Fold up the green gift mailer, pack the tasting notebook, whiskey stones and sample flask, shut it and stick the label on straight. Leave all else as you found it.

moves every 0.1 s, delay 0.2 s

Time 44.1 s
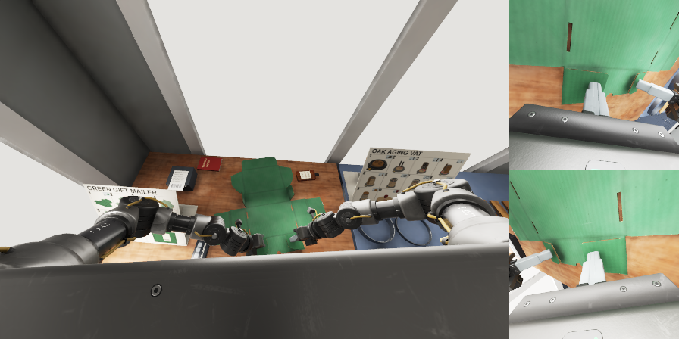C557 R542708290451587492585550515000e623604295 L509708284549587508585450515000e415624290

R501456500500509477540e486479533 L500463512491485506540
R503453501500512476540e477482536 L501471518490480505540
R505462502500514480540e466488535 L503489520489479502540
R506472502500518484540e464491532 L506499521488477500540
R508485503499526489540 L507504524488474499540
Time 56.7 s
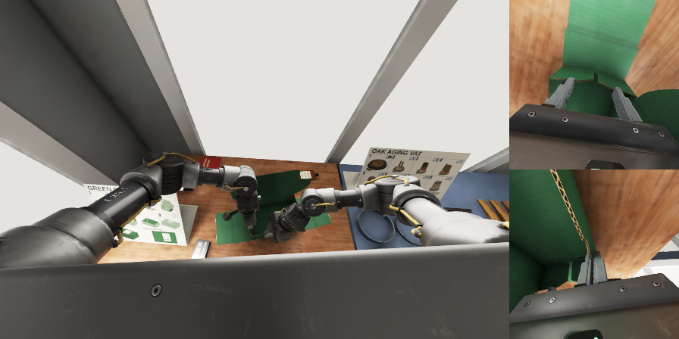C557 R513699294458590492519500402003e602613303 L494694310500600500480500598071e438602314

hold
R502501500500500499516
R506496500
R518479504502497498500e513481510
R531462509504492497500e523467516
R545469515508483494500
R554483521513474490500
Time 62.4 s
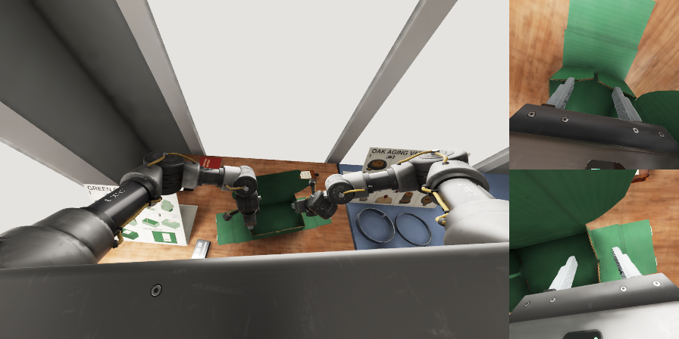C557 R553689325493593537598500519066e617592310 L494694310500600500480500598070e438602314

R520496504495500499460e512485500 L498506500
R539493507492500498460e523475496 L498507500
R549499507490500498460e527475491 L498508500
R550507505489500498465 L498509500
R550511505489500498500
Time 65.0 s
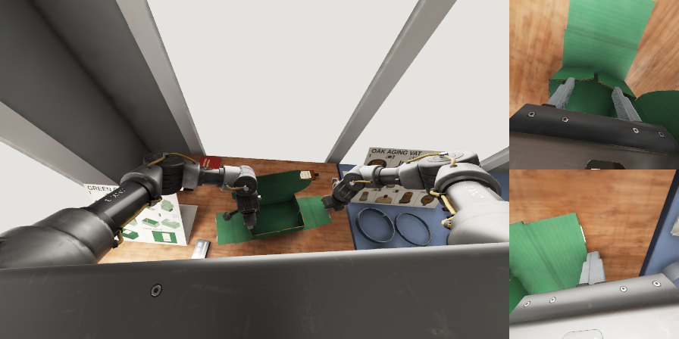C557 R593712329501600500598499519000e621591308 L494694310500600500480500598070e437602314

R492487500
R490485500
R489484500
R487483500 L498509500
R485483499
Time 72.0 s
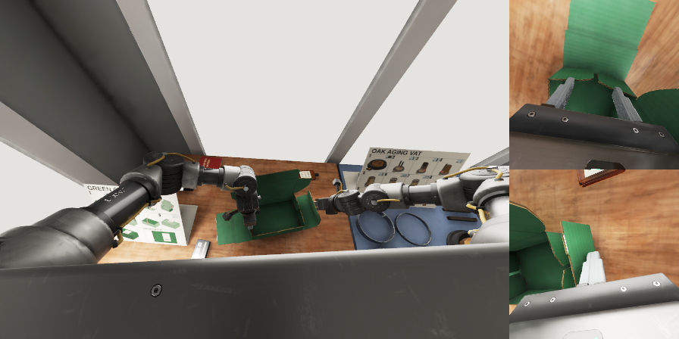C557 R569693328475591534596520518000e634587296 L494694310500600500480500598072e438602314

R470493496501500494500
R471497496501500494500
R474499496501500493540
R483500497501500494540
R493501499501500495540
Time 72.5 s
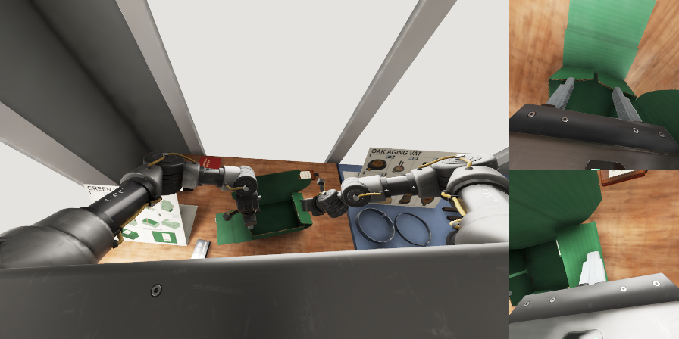C557 R556688326485592536598509519000e624590305 L494694310500600500480500598070e438602314

R501502501500500496540
R504502502500500497540
R503502502500500499533
R501502501
hold
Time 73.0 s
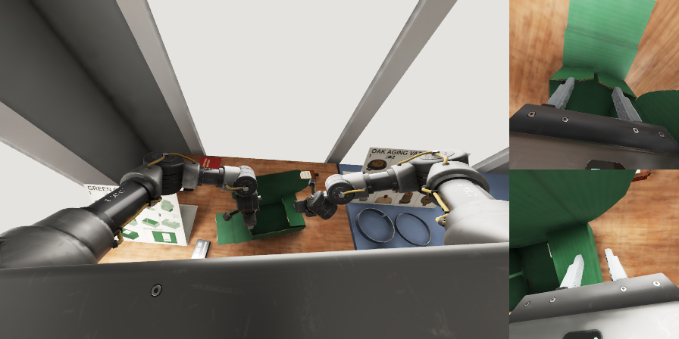C557 R553689325493593537598500519055e617593310 L494694310500600500480500598070e437602314

R500501500
hold
hold
R497508499
R493515499
R488514498
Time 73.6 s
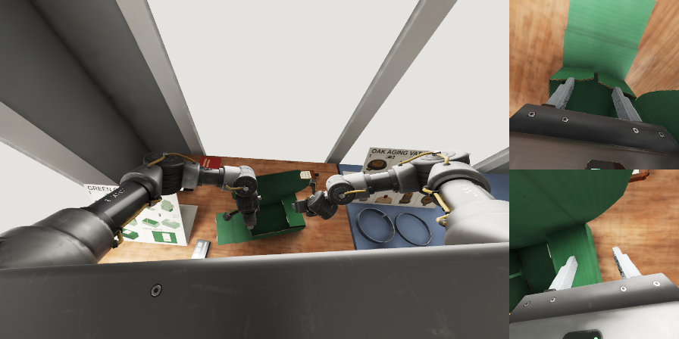C557 R553689325493593537598500519066e617593309 L494694310500600500480500598070e438602314

R485510498
R485509498
R488509498500500499483
R495509500e492504503
R504510502500500500467
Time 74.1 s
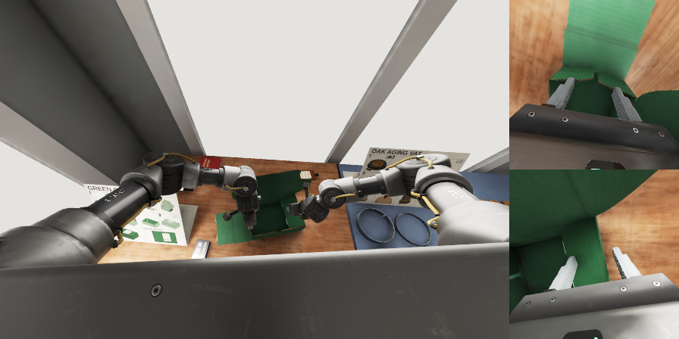C557 R547695324493593537598500519066e611598310 L494694310500600500480500598070e438602314

R508511503
R509511502500500500470
R505511501
R503511501499500500490
R504512501499500500490
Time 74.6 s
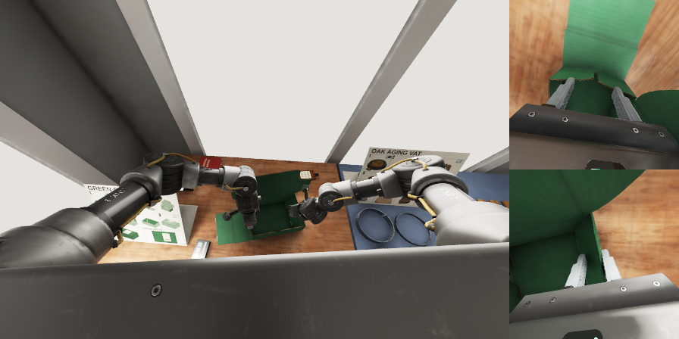C557 R549700325493592537598500519023e610599310 L494694310500600500480500598070e437602314

R505511501499500500491
R504513501500500497500
R503515500500500495500
R502517500500500496500
R502518501
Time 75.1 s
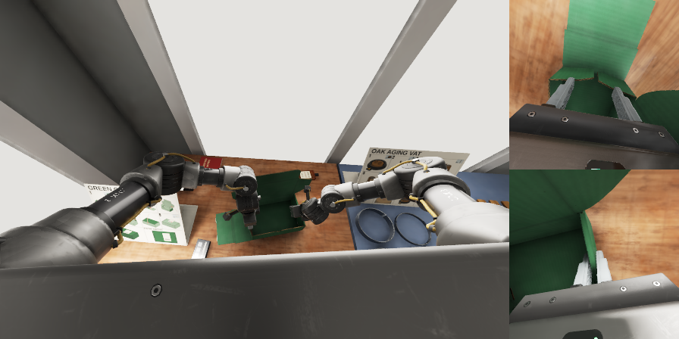C557 R551703326495592538598498519011e610601309 L494694310500600500480500598070e438602314

R501518501
R501517500
R501516500
R501516500
R501515500
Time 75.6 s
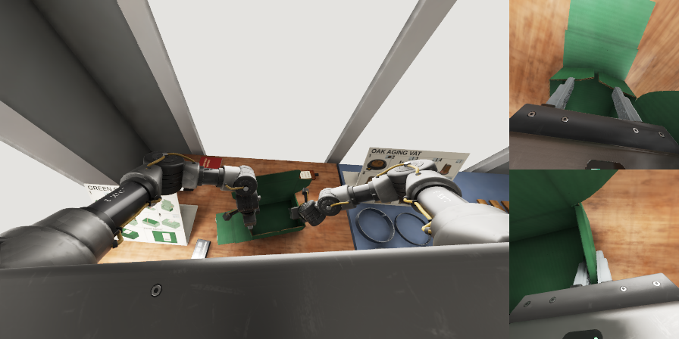C557 R551708326495592538598497519011e609603309 L494694310500600500480500598071e438602314

R501514500
R501514501
R501514501502500497505
hold
R501513502
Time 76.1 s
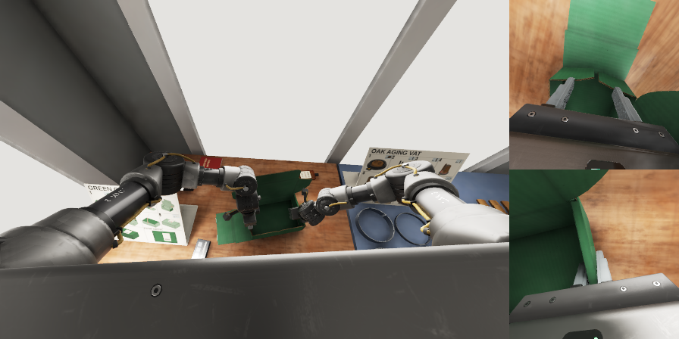C557 R552710325496593536598497519011e608604309 L494694310500600500480500598070e438602315

R500511502
R500510503504500500493
R500505503
R500500503505500500500
R499499503
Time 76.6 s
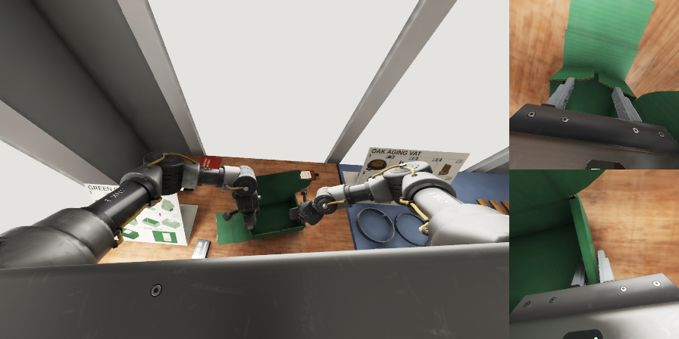C557 R552710325498594534598496519015e607604309 L494694310500600500480500598070e438602314

hold
hold
R500500503505499498497
R500500503
hold
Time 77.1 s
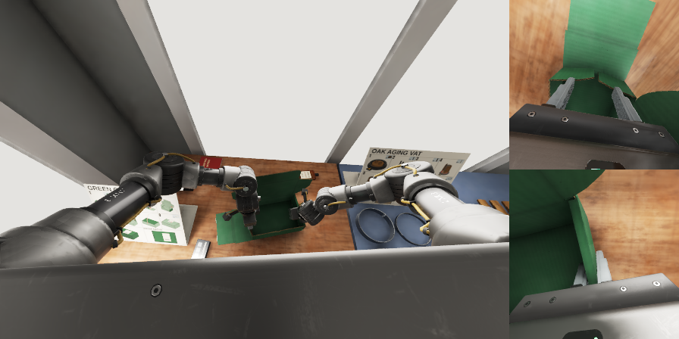C557 R552710325497594534598497518010e608604308 L494694310500600500480500598070e438602314

hold
L489496499500510500460
L479487498500520500460
R501500502504500498500 L473486497500527500460
L470490496500531500460
R501501502 L469495494500533500460
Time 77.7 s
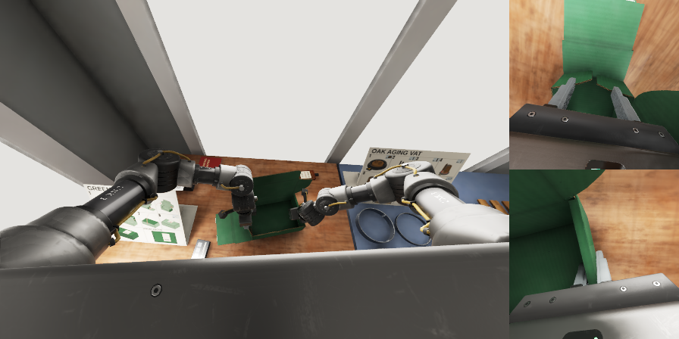C557 R551710324495593535598497519010e608604307 L488691308500600500500500600052e431598316

L469499494500532500469
L468504494500532500500
L467507495500532500500e473492499
L466508494500533500500
L467509494500533500500
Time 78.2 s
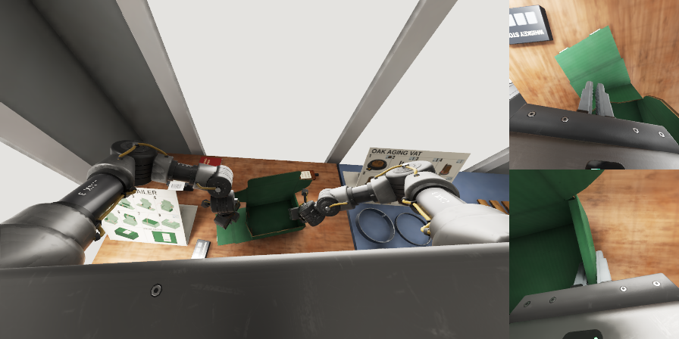C557 R551710325495593536598498519010e608604308 L471690305500600500558500582000e415593316

L467513495500533500500
L470519495499531500500
L477531496500526500500
L485539497500521500500
L492530498500513500500e498518488
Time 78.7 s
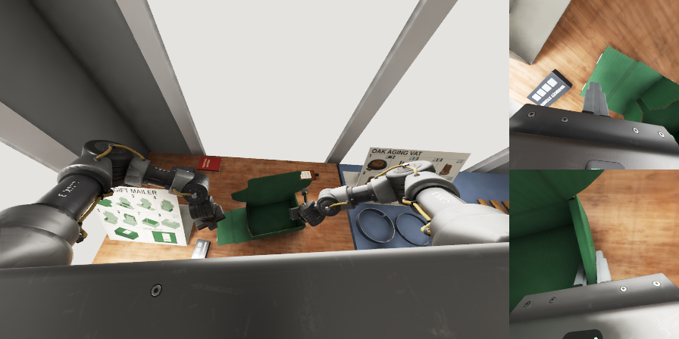C557 R551709325495593536598498519010e608603308 L454697302500600500594500535000e403594312

L497515499500506500500e497512491
L500511500e500510493
L502513500e504509495
L504510501
L506504501
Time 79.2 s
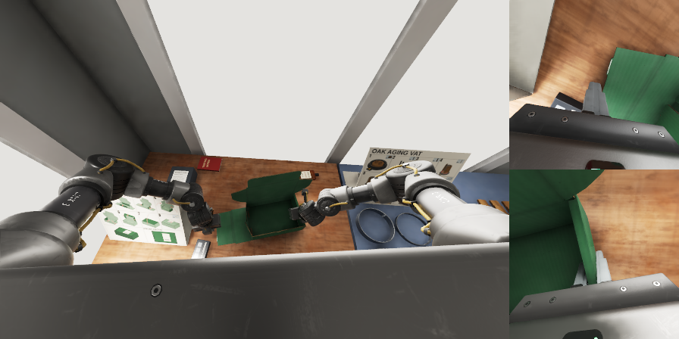C557 R551709325495593536598498520010e608603308 L451710302500600500598500519000e403601307

L509500502
L510500502
L509500502
hold
hold
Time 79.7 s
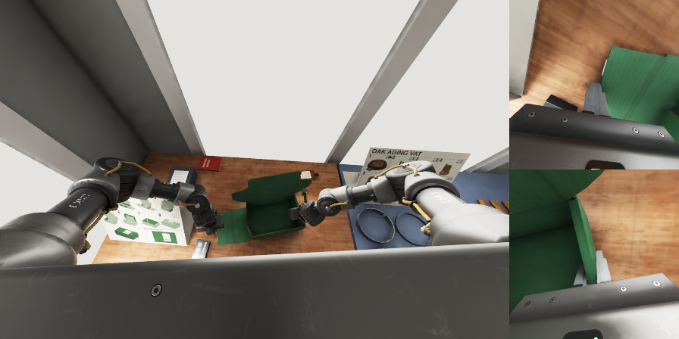C557 R552710325495593536598498519010e608603308 L454712302499600500598501519000e406602308

L506497501
L507494501
L506490501
L507487501
L508485501
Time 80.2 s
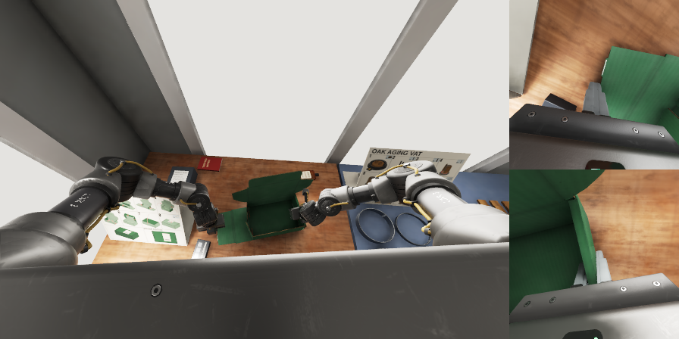C557 R552710325495593536598498520010e609603308 L454711302498600499598502519000e406601309

L508483502501500498500
L510484503506500498500
L511484505512500497500
L514485506515500495500
L516487508516500493500
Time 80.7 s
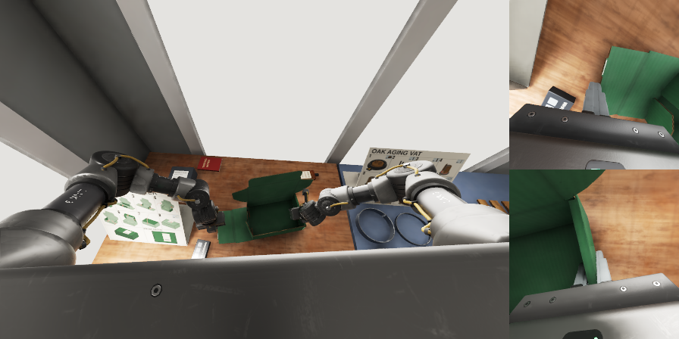C557 R552710325495593536598498519010e609603308 L457703303499600506598500519000e405598310

L519490509516499491500e490504494
L522492510515498490500e492505493
L524495510513498491500
L524497510511498492500e501509494
L515499506507498495500e501507496
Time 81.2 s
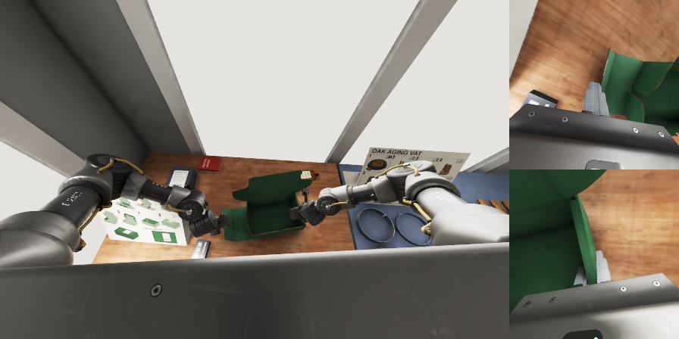C557 R552710325495593536598498519010e608603308 L466696307512594533597481518000e402601307

hold
hold
hold
hold
L501514502e502508495
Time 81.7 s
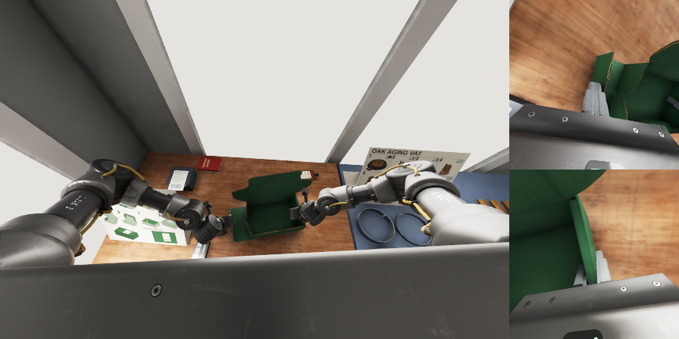C557 R552709325495593536598498519010e608603308 L471696309516590541595475519000e402602306

L502523502e506512493
L505509502
L509490502
L514481502500500503500
L519479503499500505500
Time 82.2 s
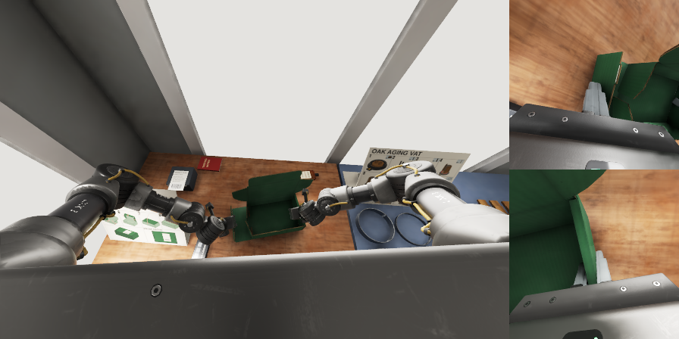C557 R552710325495593536598498519010e608603308 L473699310516590541595475519000e404605304

L523479504499500506500
L525481505499500507500e539524493
L526486506499500507500e550517500
L527490506499500507500e558502510
L526494505499500507500e561485521
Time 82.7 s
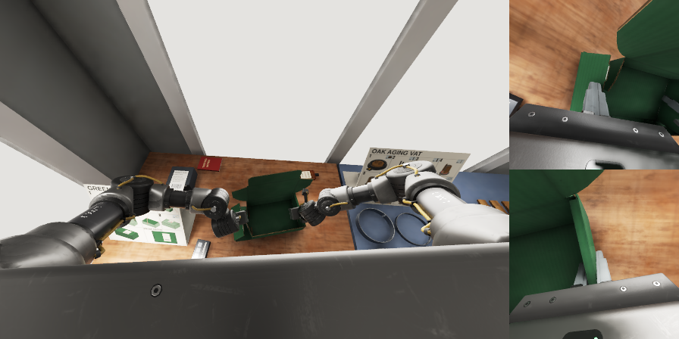C557 R552709325495593536598498519010e608603308 L485690312506592539597486518000e419615302

L523496505499500507540e559474525
L513499504499499507540e545475519
L503500502499499506540e528482511
L497500500499500504540e514489506
L495500499500500502540e507493504
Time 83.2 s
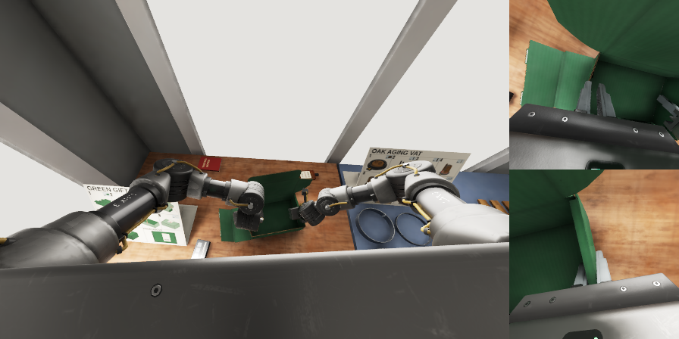C557 R551710325495593536598498519010e608604308 L494688314495593537598498519027e444605311

L496500500500500501500e504494504
L497501500e503495504
hold
hold
hold
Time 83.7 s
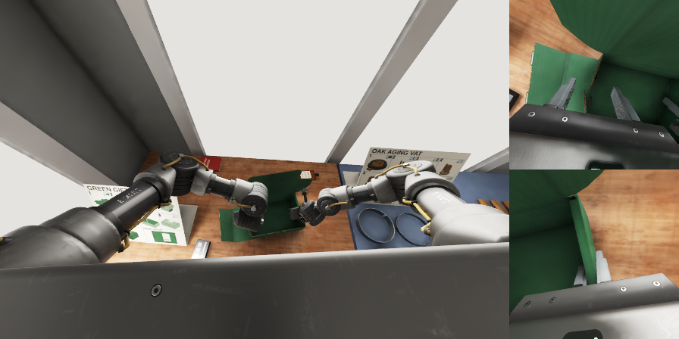C557 R551709325495593536598498519010e608603308 L492688314493593537598500519067e447602313

L490500489500500500460e500494503
L480500480500500500460e501489506
L480503477500500500460e506491505
L484510477499500500460e510496501
L494521486500500501460e508505496
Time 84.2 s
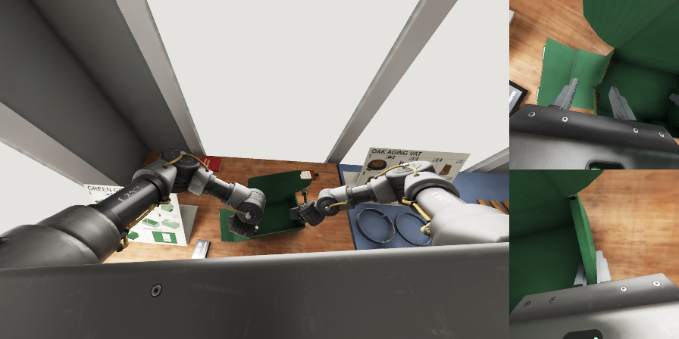C557 R551710325495593536598498519010e608604308 L487689308493593537598500519051e447600315

L505529497500500500471e501516489
L516521504e504514490
L523508508
L526502508
L526500506
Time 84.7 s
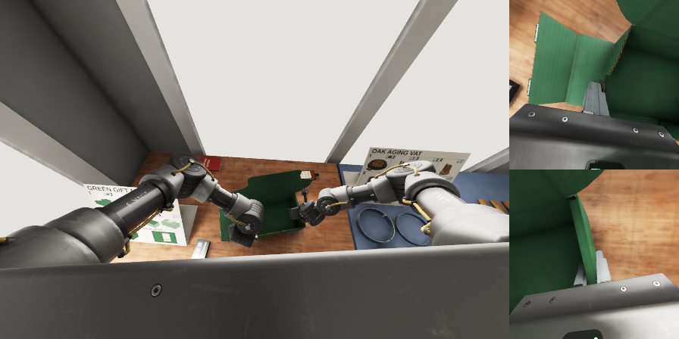C557 R552709325495593536598498519010e609603308 L491699305493593537598500519000e453603311

L525500501
L524500497e517506490
L523500493e514511487
L520500489e514510487
L514499488e513506490
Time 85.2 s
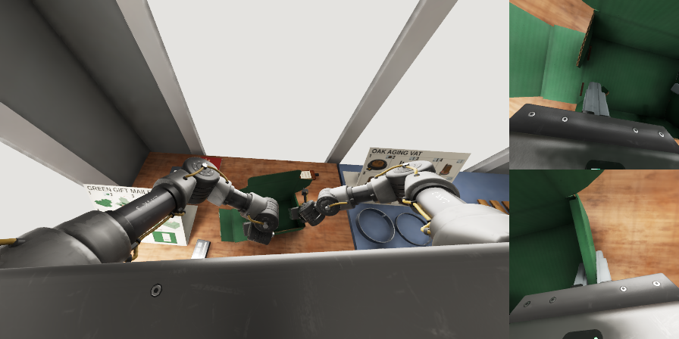C557 R551709325495593536598498519010e608603308 L504699305493593537598500519000e462605307

L509499491e509503493
L505500495
L500499500
L492493507
L484484512e489486516
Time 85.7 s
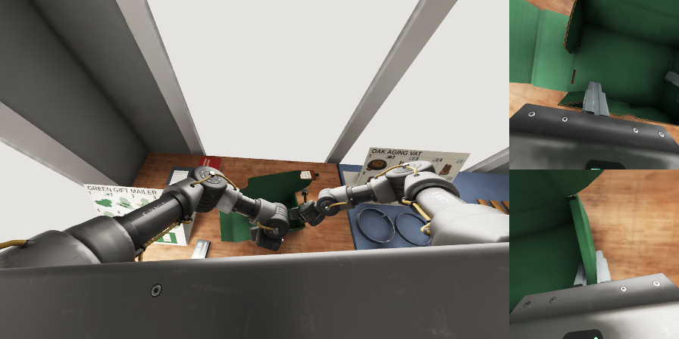C557 R551709325495593536598498519010e608604308 L508699301493593537598500519000e466607304

L478475513e489475523
R501502501502500497506 L471470512e489465527
L463478510500500499500e476472525
L457488510500500497500e460484519
R501502500 L453496510500500497500e449491515
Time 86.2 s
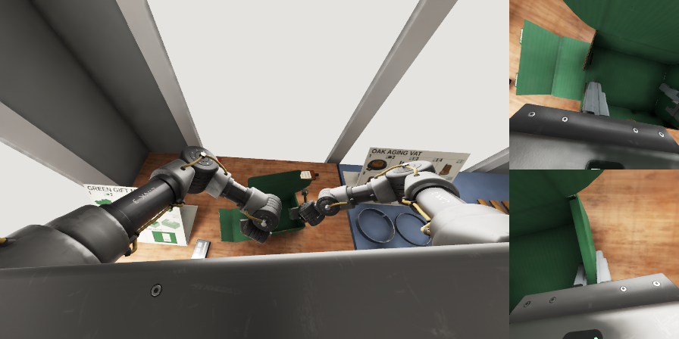C557 R551709325495593536598498519014e608604308 L495687307494593537598498519000e457594316

L452498509501500496500
L453501504501500495500
R500502499502500500493 L456503500501500493500e420503493
L460505496501500493500e411509481
R499502499 L465506494501500494500e417508473
